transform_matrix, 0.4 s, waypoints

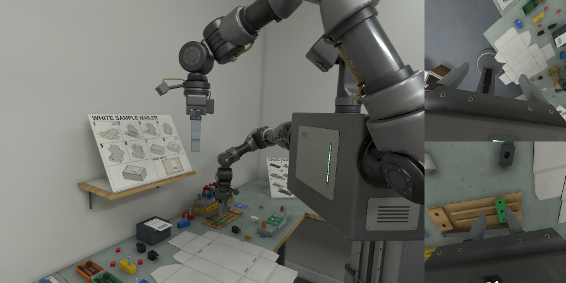R 289 -632 68, 0 0 -100, 60 80 0, 42. L 457 9 522, 0 0 -100, 0 -100 0, 110. Camera 467 640 605, -8 -99 -12, -100 8 3
right matrix: -0.802 0.597 0.003 0.289 0.597 0.802 0.000 -0.632 -0.003 0.002 -1.000 0.068; gripper: 0.042
left matrix: 1.000 0.001 0.000 0.457 0.001 -1.000 0.001 0.009 0.000 -0.001 -1.000 0.522; gripper: 0.110

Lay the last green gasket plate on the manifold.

right matrix: -0.807 0.590 0.003 0.312 0.590 0.807 0.000 -0.629 -0.002 0.002 -1.000 0.043
left matrix: 1.000 0.002 -0.001 0.457 0.002 -1.000 0.001 0.009 -0.001 -0.001 -1.000 0.522
